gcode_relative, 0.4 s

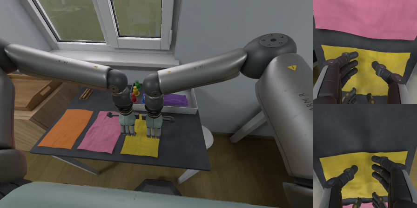R 412 41 40, -3 0 -100, -100 0 3, 33, tips 0 -26 145, 23 25 146, 0 25 147, -23 25 147. L 414 167 41, -4 0 -100, 100 0 -4, 33, tips 0 26 145, 23 -25 147, 0 -25 147, -23 -25 147. Base. Head 5 48. Camera 133 8 569, 66 6 -75, 9 -100 0

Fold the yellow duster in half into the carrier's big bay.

T1 G91 G1 X-1.7 Y-1.3 Z-14.4 A0.0 B0.0 C0.0 S33.4
T2 G91 G1 X-1.1 Y-1.9 Z-14.7 A0.0 B0.0 C0.0 S33.1
